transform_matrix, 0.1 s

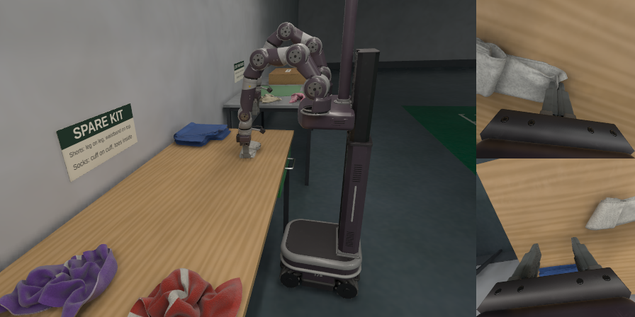R 427 -170 972, 1 0 -100, -5 100 0, 61. L 404 149 817, 2 -7 -100, -16 98 -8, 4. Base. Camera -14 1561 1401, 29 -88 -38, -95 -29 -5
right matrix: -0.999 -0.052 0.010 0.427 -0.052 0.999 0.001 -0.170 -0.010 0.001 -1.000 0.972; gripper: 0.061
left matrix: -0.987 -0.158 0.017 0.404 -0.159 0.985 -0.074 0.149 -0.005 -0.075 -0.997 0.817; gripper: 0.004
base: 0.000 0.000 0.000

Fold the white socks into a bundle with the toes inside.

left matrix: -0.987 -0.163 0.016 0.404 -0.163 0.984 -0.067 0.149 -0.005 -0.069 -0.998 0.816; gripper: 0.003
